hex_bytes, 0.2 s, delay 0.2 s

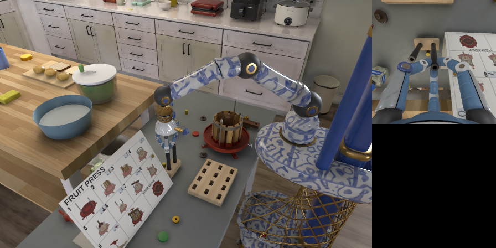R -87 755 825, 0 100 -1, -84 -1 -54, 10, tips 0 -13 146, 13 7 146, -10 6 146. Base. Camera 1703, -1 61 79, 100 1 0

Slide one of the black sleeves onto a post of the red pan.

80F70A5C57F67FE86FFFF800800800800800800800800800800800800
